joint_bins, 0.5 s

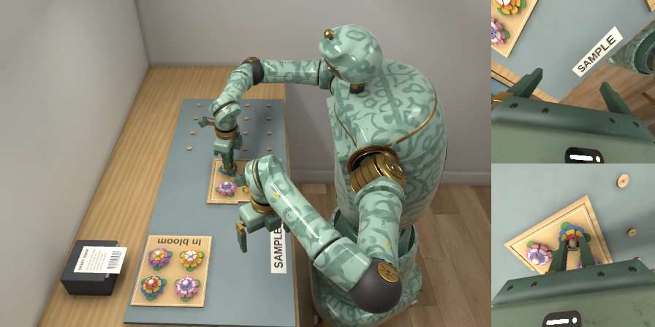R joints 104 15 -82 97 -135 121 55, 516 -20 54, 0 0 -100, -26 -97 0, 23. L joints 144 79 -105 132 152 -125 37, 399 331 139, -1 0 -100, -87 -49 1, 110. Torso joints 149. Base. Camera 407 907 924, 4 -73 -68, -100 -4 -2

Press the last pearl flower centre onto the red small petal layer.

139 141 133 144 137 138 127 53 128 127 128 128 128 128 129 255 128 128 128 128
